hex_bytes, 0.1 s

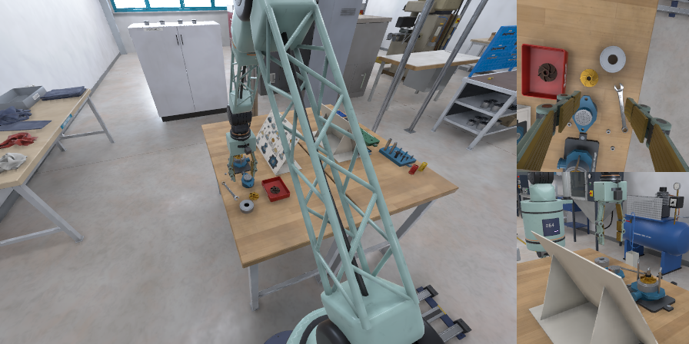R -79 696 763, 0 100 2, -94 0 -33, 90. Camera 858, 0 66 75, 100 0 0

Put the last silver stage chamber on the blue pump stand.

8EB82588C8008008007D3
